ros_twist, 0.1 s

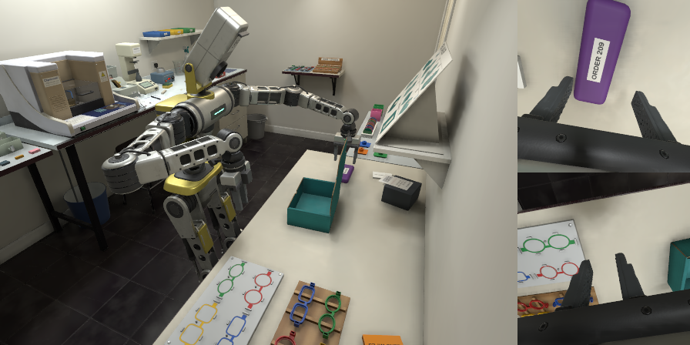R 327 -286 182, 14 0 -99, 0 100 0, 30. L 564 351 73, 0 0 -100, -100 6 0, 76. Base. Camera 683 -1018 736, -33 81 -48, 93 37 -2

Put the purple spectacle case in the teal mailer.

right_twist: {linear: {x: 0.000, y: 0.000, z: 0.000}, angular: {x: 0.00, y: 0.00, z: 0.00}}
right_gripper: {position: 0.030}
left_twist: {linear: {x: 0.048, y: -0.069, z: 0.000}, angular: {x: 0.00, y: 0.00, z: 0.00}}
left_gripper: {position: 0.076}
cmd_vel: {linear: {x: 0.000, y: 0.000}, angular: {z: 0.00}}
